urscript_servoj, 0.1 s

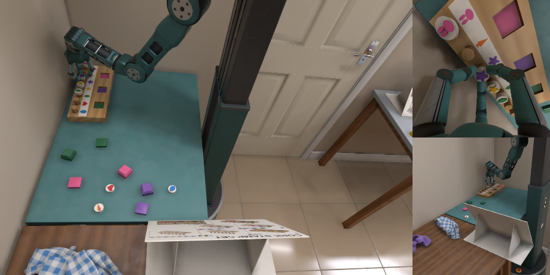R joints 22 23 82 -25 -73 -141, 510 -224 67, 0 -1 -100, -50 87 -1, 22, tips 0 -18 151, 17 10 151, -18 11 151. Torso joints 709. Base. Camera 129 788 919, -16 -62 -77, -99 5 16
servoj([0.3860, 0.4024, 1.4274, -0.4361, -1.2720, -2.4691])
rq_move(216)
set_thumb([0.000, -0.018, 0.151])
set_index([0.017, 0.010, 0.151])
set_middle([-0.018, 0.011, 0.151])
set_torso([0.709])
set_base([0.000, 0.000, 0.0000])

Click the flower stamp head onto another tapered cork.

servoj([0.3855, 0.4008, 1.3835, -0.4417, -1.2392, -2.4499])
rq_move(242)
set_thumb([0.000, 0.007, 0.137])
set_index([-0.014, -0.008, 0.129])
set_middle([0.012, -0.007, 0.130])
set_base([0.000, 0.000, 0.0005])
